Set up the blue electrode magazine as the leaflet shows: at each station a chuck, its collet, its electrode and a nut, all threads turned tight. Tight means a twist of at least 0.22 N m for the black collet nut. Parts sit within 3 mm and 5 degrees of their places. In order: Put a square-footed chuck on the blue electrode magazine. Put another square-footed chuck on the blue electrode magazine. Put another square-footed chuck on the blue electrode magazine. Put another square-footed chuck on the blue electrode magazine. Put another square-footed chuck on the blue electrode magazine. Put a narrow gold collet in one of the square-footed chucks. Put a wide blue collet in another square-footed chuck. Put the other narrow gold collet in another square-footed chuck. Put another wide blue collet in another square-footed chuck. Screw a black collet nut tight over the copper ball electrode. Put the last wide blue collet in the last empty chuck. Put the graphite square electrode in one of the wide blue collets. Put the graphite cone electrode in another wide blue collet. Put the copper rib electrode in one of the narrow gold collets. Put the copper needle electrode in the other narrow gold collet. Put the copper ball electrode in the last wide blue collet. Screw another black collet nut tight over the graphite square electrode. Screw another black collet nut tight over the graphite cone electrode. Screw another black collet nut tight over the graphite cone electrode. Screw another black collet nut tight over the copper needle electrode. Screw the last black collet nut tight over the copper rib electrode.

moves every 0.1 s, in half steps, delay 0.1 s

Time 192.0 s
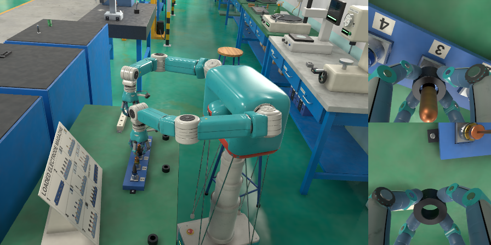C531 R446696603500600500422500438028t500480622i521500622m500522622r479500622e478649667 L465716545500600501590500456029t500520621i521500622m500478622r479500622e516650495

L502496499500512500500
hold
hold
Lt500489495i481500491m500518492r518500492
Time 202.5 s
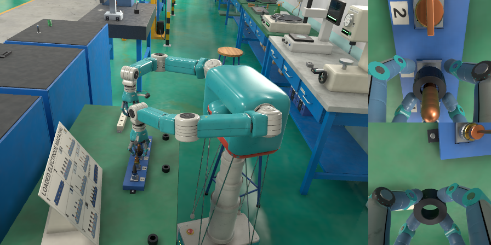C531 R446696602500600500422500438028t500480622i521500622m500522622r479500622e478649667 L465716545501600500433500426048t500531623i531500623m500469623r469500623e516648496

hold
L502498499500500500500
Lt500495500i496500500m500504500r503500500
Lt500488500i488500500m500511500r511500500
L503496501500502500500t500488500m500511500
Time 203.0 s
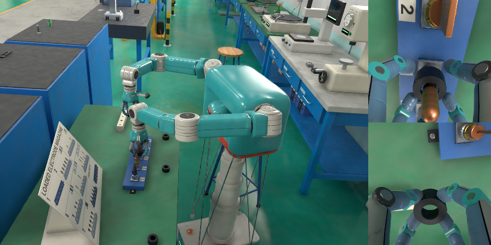C531 R446696602500600500422500438028t500480622i521500622m500522622r479500622e478649667 L465716545501600500436500423047t500530623i530500623m500470623r469500623e516648496

Lt500494500i495500500m500505500r510500500
Li497500500r501500500
L503498501t500487494i483500492m500518492r517500492
L503500501498508501500t500477487i470500482m500531482r529500482
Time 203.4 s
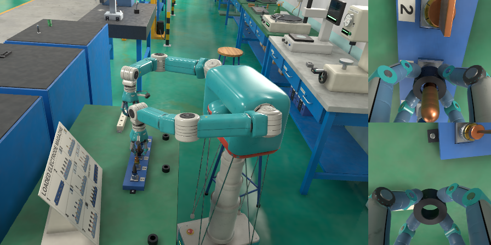C531 R446696603500600500422500438028t500480622i521500622m500522622r479500622e478649667 L465716545501600500436501423033t500522624i522500624m500476624r477500624e516648496

L503500501498542501500t500481490i475500486m500526486r525500486
L502500499500580500500i477500487r523500488
L502500499500600500500r523500488
L503500501498604501500t500481489i475500485m500526485r525500486
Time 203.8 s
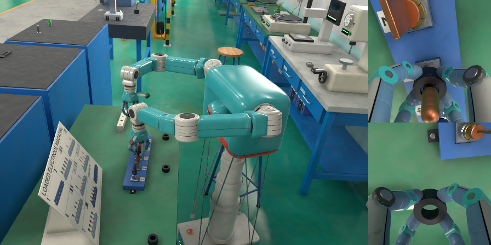C531 R446696603500600500422500438028t500480622i521500622m500522622r479500622e478649667 L465717545501600500411500455029t500520623i520500623m500478623r478500622e516648496

L504500500498606501500t500479488i472500483m500529482r528500483
L504500499500606500500t500477486i469500480m500532480r531500481
L504500499500604500500t500476485i468500479m500532479r532500479
L504500499498604501500t500475485m500533479
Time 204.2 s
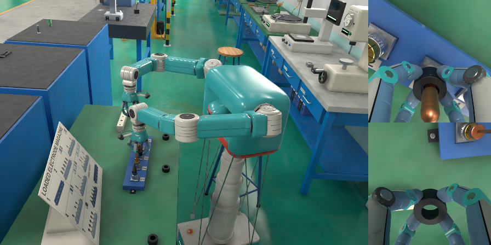C531 R446696603500600500422500438028t500480622i521500622m500522622r479500622e478649667 L464717545500600499405500531029t500520623i520500622m500478622r478500622e516648496

L504500499498606501500i468500478m500533478r533500479
L504500499500606500500t500475484i467500477m500534477r533500478
L504500499500606500500
L504500499498604501500
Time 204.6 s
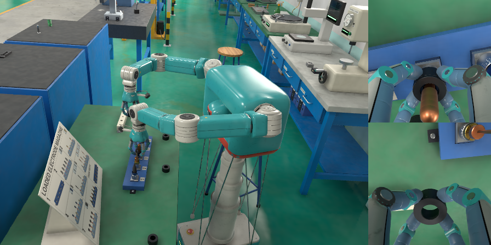C531 R446696603500600500422500438028t500480622i521500622m500522622r479500622e478649667 L464717546500600500454500589029t500520623i520500622m500478622r478500622e516649496

L503498497498604501500r534500478
L503498497500600500500t500474484i466500476m500535476r534500477
L503500497500578500500
L503498497500552500500
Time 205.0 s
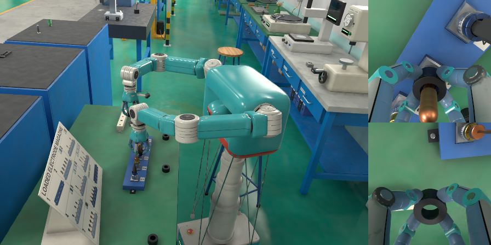C531 R446696603500600500422500438028t500480622i521500622m500522622r479500622e478649667 L465717546500600500526500596029t500520623i520500622m500478622r479500622e516649496

L503498497500540500500
L503498497498536501500
L503498497498528501500
L503498497500518500500
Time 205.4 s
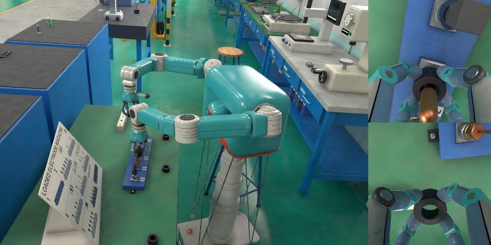C531 R446696603500600500422500438028t500480622i521500622m500522622r479500622e478649667 L465717546499600500553500585029t500520623i520500622m500478622r479500622e516649496

L502498495500514500500
L502498495500514500500
L502496499500500500500
hold
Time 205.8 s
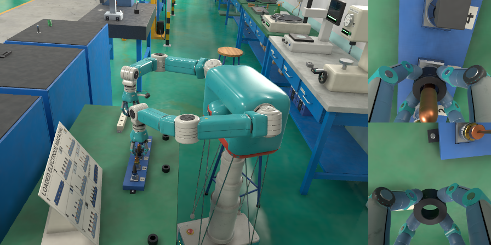C531 R446696603500600500422500438028t500480622i521500622m500522622r479500622e478649667 L465717546500600501561499580029t500520623i520500622m500478622r479500622e516649495

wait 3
Lt500475484i467500477m500534477r533500478
Lt500487494i482500492m500518492r518500492
L502498499500500500500t500501500i500500501m500500501r500500501
Lt500502500i501500500m500499500r499500500
L502496499t500502500i502500500m500497500r498500500
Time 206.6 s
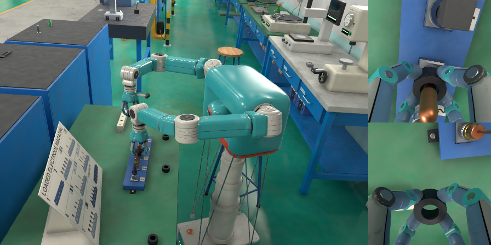C531 R446696603500600500422500438028t500480622i521500622m500522622r479500622e478649667 L465717546500600501558499581030t500521623i521500623m500478623r478500623e516649496

L503488501500500500500t500503499i503500499m500497499r497500499
L503476501t500508500i508500500m500492500r492500500
L503462501t500509500i509500499m500493500r492500500
R505496496500498500500 L504448499t500506500i507500500r494500500
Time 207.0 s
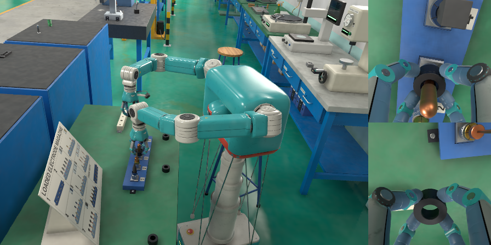C531 R446696603500600500422500438028t500480622i521500622m500522622r479500622e478649667 L465715546500600501558499581039t500526623i525500623m500474623r474500622e516648495

R515492473500492500500 L506424487500494500500t500502500r497500500
R529486446500484500500 L510408470500486500500
R542480418500476500500 L516426436500468500500
R550478400500470500500 L525456407500452500500
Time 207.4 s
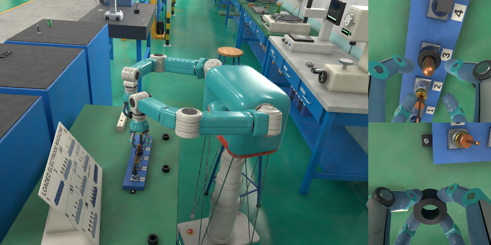C531 R449695597500600500426500433028t500480622i521500622m500522622r479500622e476649663 L465700543500600501554500584050t500531623i532500623m500469623r468500623e517640491

R553484392500468500500 L528480389500444500500
R552494395500470500500 L530492382502440499500
R544512413498474501500 L529500380502438499500
R533526436498480501500 L529502380500438500500
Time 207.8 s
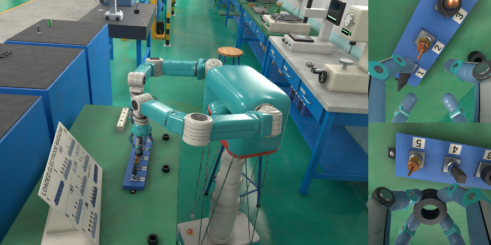C531 R459692574500600500443500418028t500480622i521500622m500522622r479500622e473649644 L471694520499600501517499599050t500531623i532500623m500469623r468500623e525635471

R520526467 L530510382499438498500
R507514491 L531516384499438498500
L530520382500438500500
L528520382500440500500
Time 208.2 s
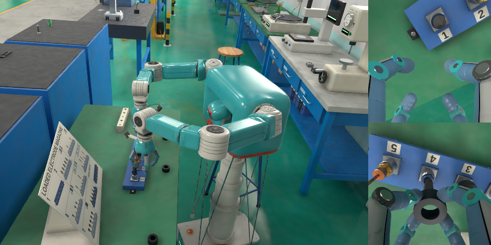C531 R463697565500600500450500413028t500480622i521500622m500522622r479500622e473651636 L477697494499600500470499595050t500531623i532500623m500469623r468500623e537636453

L528522382500440500500
L528524382500440500500
L530522382500440500500
R502498499 L530522382500438500500e549500471
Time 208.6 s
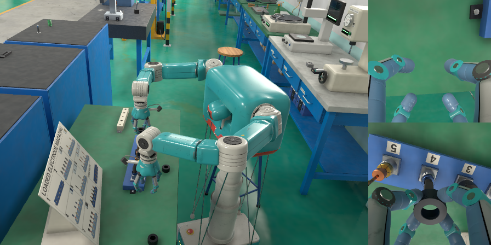C531 R463698565500600500450500413028t500480622i521500622m500522622r479500622e473651637 L482702468499600500431499572050t500531623i532500623m500469623r468500623e550637442

L529522384500438500500
L528526387500442500500
L524534405500452500500
L517538432500464500500
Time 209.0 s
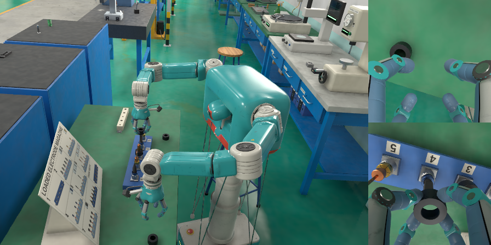C531 R463698565500600499450500413028t500480622i521500622m500522622r479500622e473651636 L489708443499600500406500534050t500531623i532500623m500469623r468500623e560639437

L510528464500482500500
L505514490498494501500
hold
L501498502
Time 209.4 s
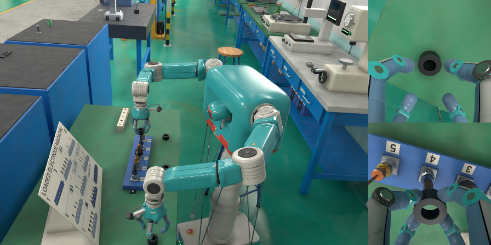C531 R463698565500600499450500413028t500480622i521500622m500522622r479500622e473651636 L491715433500600499402500518050t500531623i532500623m500469623r468500623e561642436

hold
hold
R501502504 L501522502502500499500
R502510506 L502546499
R502522506 L502552499502500499500
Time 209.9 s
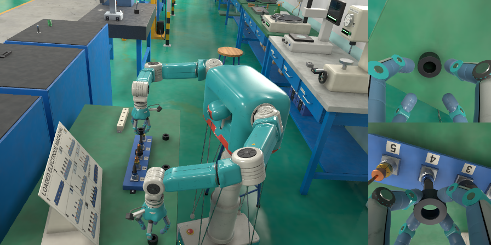C531 R463698565500600499450499413028t500480622i521500622m500522622r479500622e473652637 L491717433500600499402500518050t500531623i532500623m500469623r468500623e561643436

R503528503 L502544499
R503518501 L503530501
R502504499i466500477r534500479 L502514499
hold
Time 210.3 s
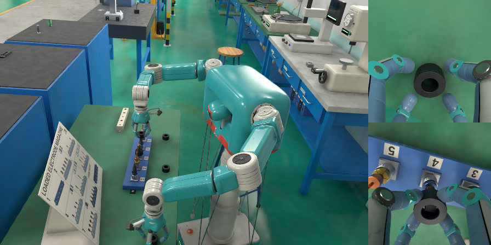C531 R463703566500600500450500413028t500480622i521500622m500522622r479500622e473654637 L491727433500600500402500518050t500531623i532500623m500469623r468500623e559648437

hold
hold
R503500501
R503504501
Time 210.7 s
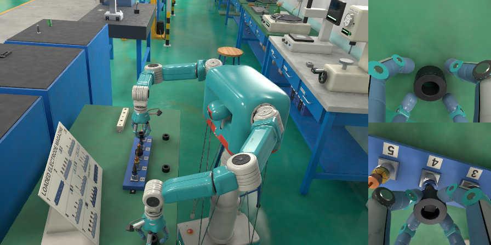C531 R463704566500600500450500413028t500480622i521500622m500522622r479500622e473654637 L491728433500600500402500518050t500531623i532500623m500469623r468500623e559649437

R503506501
R503506501t500526482i467500478m500464474r533500479
R502508499
R500508500
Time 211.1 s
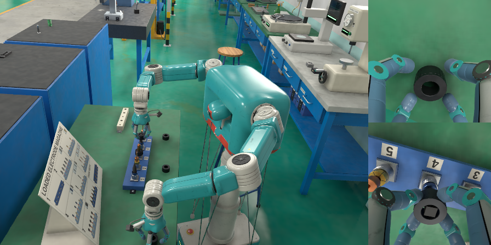C531 R463706566500600500450500413028t500480622i521500622m500522622r479500622e473655637 L491728433500600500402500518050t500531623i532500623m500469623r468500623e559649437

R501508502
R503506501t500527482i466500477m500463473r534500478
R503506501
R503506501
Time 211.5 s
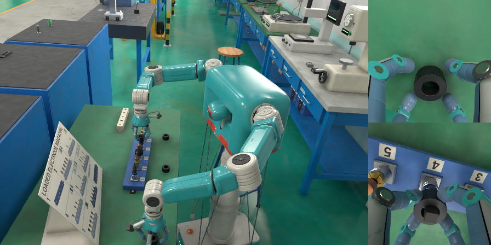C531 R463708566500600500450500413028t500480621i521500622m500522622r479500622e473657637 L491728433500600500402500518050t500531623i532500623m500469623r468500623e559649437

R501508502
R500508500
R500506500
R503506501
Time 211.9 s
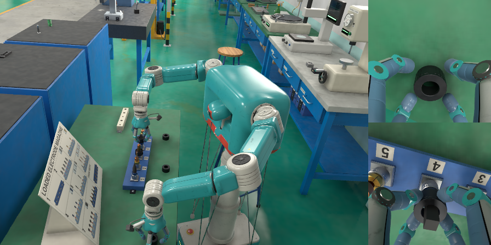C531 R463710566500600500450500413028t500480621i521500622m500522622r479500622e474658637 L491728433500600500402500518050t500531623i532500623m500469623r468500623e559649437

R503508501
R503508501
R503506501
R503506501
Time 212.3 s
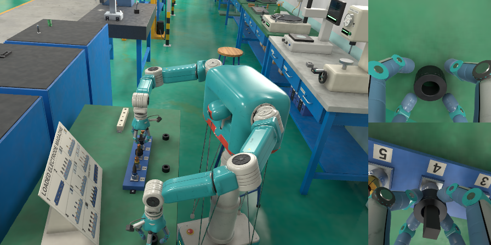C531 R463713566500600500450500413028t500480621i521500622m500522622r479500622e474659637 L491728433500600500402500518050t500531623i532500623m500469623r468500623e559649437

R500508500
R500508500
R503504501
hold
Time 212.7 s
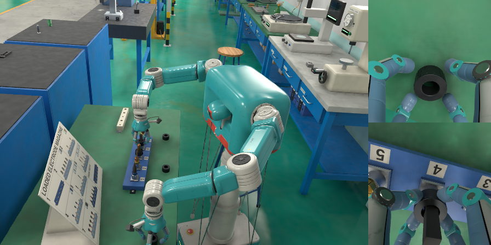C531 R463714566500600500450500413028t500481621i521500622m500522622r479500622e474660637 L491728433500600500402500518050t500531623i532500623m500469623r468500623e559649437

L501498502
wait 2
R501502502500548500500 Lt500492500i492500500m500508500r507500500
R500502500502596499500 Lt500489500i489500500m500511500r511500500
R502502499502614499500e504520494 Lt500489500i488500500m500511500r511500500
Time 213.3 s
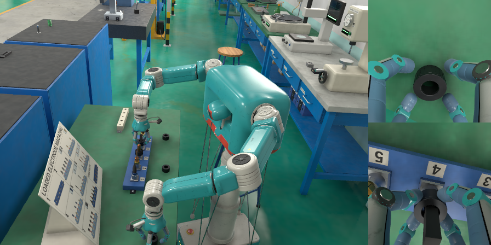C531 R463714566499600500439499421028t500481621i521500622m500522622r479500622e474660637 L491728433500600500402500518048t500530623i531500623m500469623r469500623e559649437

R501502502500616500500 Lt500496499i494500498m500506498r506500499
R501502502499616498500 Lt500487493i481500490m500520490r519500491
R501502502501618497500 L502496499t500476485i467500478m500534477r533500478
R501502502502618499500 L500484500t500473483i464500475m500537474r536500474
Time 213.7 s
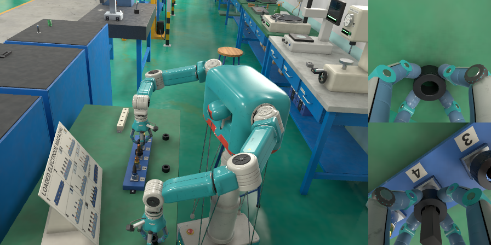C531 R463715566500600500400500493028t500480621i521500622m500522622r479500622e475663637 L491728433500600500402500518031t500522623i522500622m500478622r478500622e559649437

R501502502502618499500e506522498 L500468504500496500500t500473482i463500472m500538471r537500472
R501500502500616500500 L493440526500480500500t500472481i463500471m500539470r538500471
R501500502500616500500 L485418551500460500500
R501502502502618499500 L476420578500438500500
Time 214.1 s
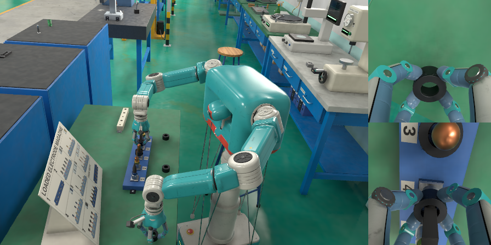C531 R463715565500600500430500571028t500480621i521500622m500522622r479500622e476667636 L490721435500600500401500512028t500520621i521500621m500479622r479500621e559646436

R501500502501618497500e509526496 L469434598502420499500m500539469
R501500502499616498500 L462448609502408499500
R501500502502616499500e503508501 L462456613502402499500e446474533
R501500502502616499500 L462460615502400499500
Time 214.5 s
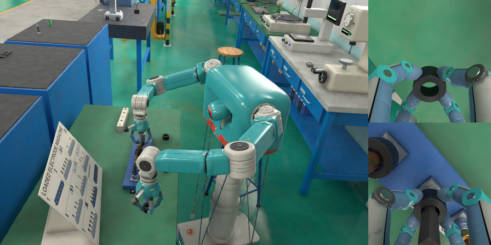C531 R463715565500600500508500600028t500480621i521500622m500522622r479500622e477671635 L483707454500600500410500457028t500520621i521500621m500479622r479500621e553639440

R501500502502616499500 L462460615502400499500
R501500504502616499500e499498503 L462460615502402499500
R503500501502616499500 L462460615502402499500
R503500501501616497500e503506501 L460462616502400499500
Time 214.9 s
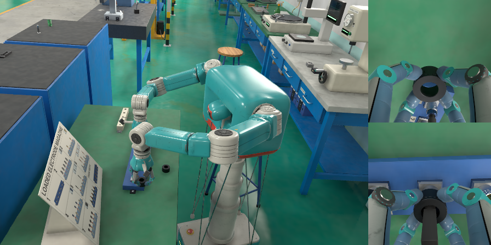C531 R463715566500600500581500559028t500480621i521500622m500522622r479500622e477672635 L475699479500600500461500408028t500520621i521500621m500479622r479500621e540634450

R503500501499616498500e500498504 L462470613502402499500
R501500504500616500500 L469492598500416500500
R501500502502616499500e503506501 L477514575500436500500
R503500501501616497500e499498503 L488518541500462500500
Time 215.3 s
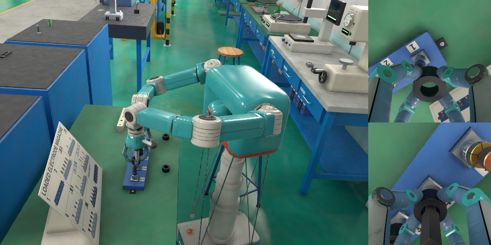C531 R463715566500600499597500477028t500481621i521500622m500522622r479500622e477672636 L466694503500600500529500404028t500520621i521500621m500479622r479500621e528631466

R501500502501616497500 L496512512
R501500502501616497500 L500504500
R501500502502608499500
R501500502500568500500
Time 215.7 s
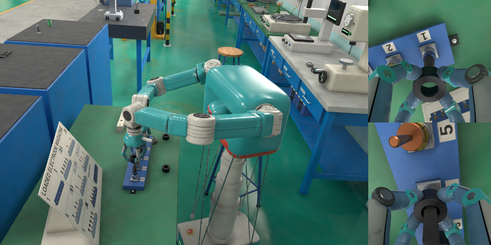C531 R463715566500600500546500411028t500481621i521500622m500522622r479500622e478673636 L465698508500600499545499411028t500520621i521500621m500479622r479500621e525633470

hold
R500500500500504500500
hold
hold
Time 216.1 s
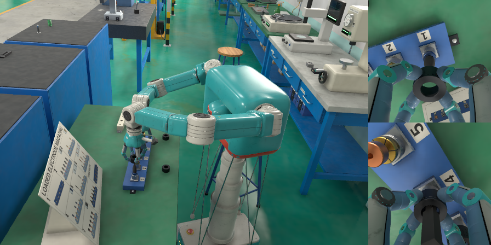C531 R463715566500600500517500402028t500481621i521500622m500522622r479500622e478674635 L465698508500600500545500410028t500520621i521500621m500479622r479500621e525633470

R500496500500500500500
hold
Rt500526483r534501477
hold
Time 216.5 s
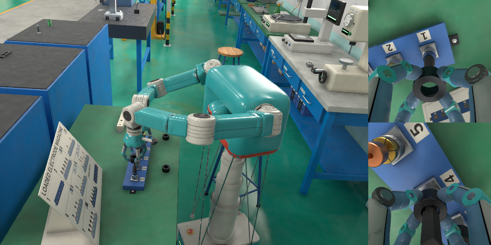C531 R463715566500600500517500401028t500480621i521500622m500522622r479500622e478674635 L464698508500600500545500410028t500520621i521500621m500479622r479500621e525633470

R502498499t500523486i470501482m500467478r530501481
R501500502t500510495i486500494m500484493r514500494 L503504501
R501502502500498500500t500499500i500500501m500500501r500500501 L503512501
Rt500498500i502500500m500502500r498500500 L502524499
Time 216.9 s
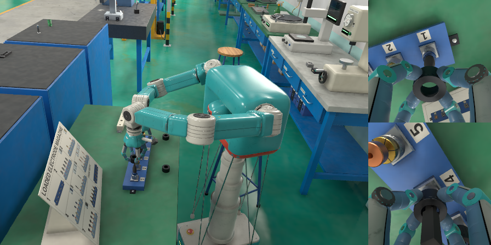C531 R463715566500600500517500401029t500480622i521500622m500522622r479500622e478674635 L465698508500600500545500410028t500520621i521500621m500479622r479500621e525633470

R501502502500496500500t500497500i502500500m500503500r497500500 L500532500
R501502502500462500500t500497500i503500499m500503499r497500499 L500538500
R501498502498420501500t500494501i506500500m500505500r494500500 L501538502
R502496499498398501500t500494501i506500500m500505500 L503524501
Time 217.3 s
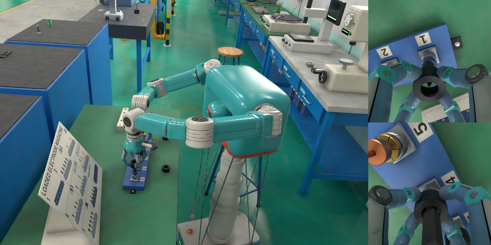C531 R463715566500600500529500404036t500477622i524500623m500526623r476500622e478674636 L464705508500600500545500410028t500520621i521500621m500479622r479500621e525637470

R502496499498392501500m500503501 L503508501
R502496499498390501500
R503496501499388503500t500498500
R503496501499390503500r499500500
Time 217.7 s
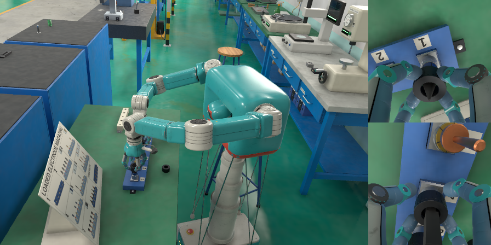C531 R463715566500600499588499453045t500471623i530500623m500530623r471500623e476670637 L465709508500600499544499410028t500520621i521500621m500479622r479500621e524639470

R503496501501390502500
R502498499500390500500 Li463500472r538500470
R502498499498390501500
R503496501498390501500
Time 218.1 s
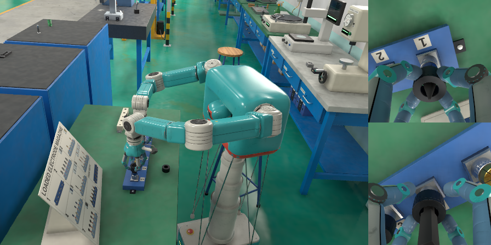C531 R463715566500600500595499533047t500470623i530500623m500530623r470500623e475665637 L465709508500600500544500410028t500520621i521500621m500479622r479500621e524639470

R503496501498388501500
R503496501498390501500
R502496499499390503500
R503498501499390503500
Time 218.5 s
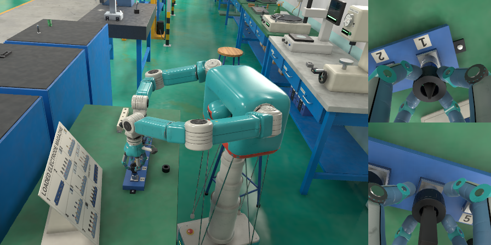C531 R463715566501600500540500592047t500470623i530500623m500530623r470500623e474662637 L465709508500600500544500410028t500520621i521500621m500479622r479500621e524639470

R503498501500390500500
R502496499500390500500
R502496499498390501500
R501498502498390501500
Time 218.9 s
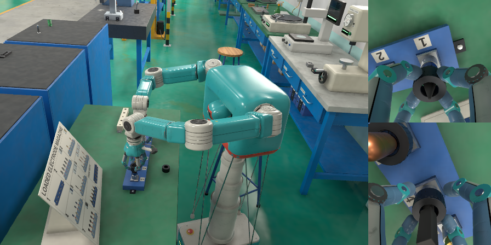C531 R463715566500600501460499592047t500470623i530500623m500530623r470500623e474659637 L465709508500600500544500410028t500520621i521500621m500479622r479500621e524639470

R501496502498388501500
R502496499498388501500
R502498499498390501500
R503498501498390501500
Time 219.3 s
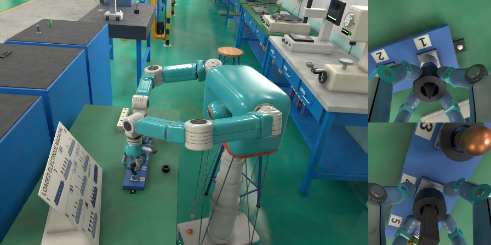C531 R463715566500600500405500532047t500470623i530500623m500530623r470500623e474657637 L465709508500600500544500410028t500520621i521500621m500479622r479500621e524639470

R501496502499390503500
R503496501499390503500
R502496499500390500500
R502498499500390500500
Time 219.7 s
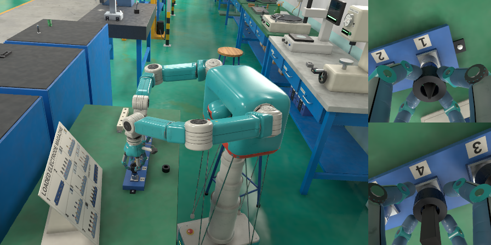C531 R463715566499600500412499453047t500470623i530500623m500530623r470500623e473655637 L465709508500600500544500410028t500520621i521500621m500479622r479500621e524639470

R502498499498392501500
R503496501498426501500
R503496501500470500500
hold
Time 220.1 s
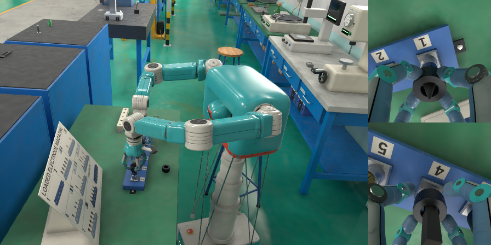C531 R463715566500600499464499407047t500470623i530500623m500530623r470500623e473654637 L465709508500600500544500410028t500520621i521500621m500479622r479500621e524639470

hold
hold
L502500499
L502506499
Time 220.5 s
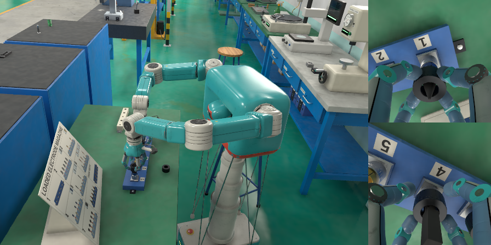C531 R463715566500600500467500406047t500470623i530500623m500530623r470500623e473654637 L465709508500600500544500410028t500520621i521500621m500479622r479500621e524639470

L502508499
L503508501
L503508501
L503508501
